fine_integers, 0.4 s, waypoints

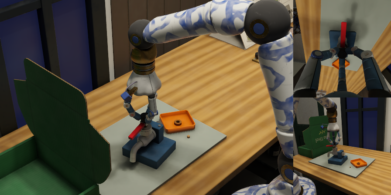R 503 -17 159, -1 0 -100, 89 -45 -1, 19, tips 0 -16 146, 15 9 145, -16 9 146. Base. Camera -108 898 957, 46 -69 -56, -84 -55 -1
50349,-1658,15898,-26762,-16403,139,1863,0,-1637,14617,1452,937,14503,-1595,898,14560,0,0,0

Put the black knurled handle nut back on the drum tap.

50452,-1513,15861,-31154,-4038,148,392,0,430,13461,-652,-656,13003,810,-559,13027,-1,1,1
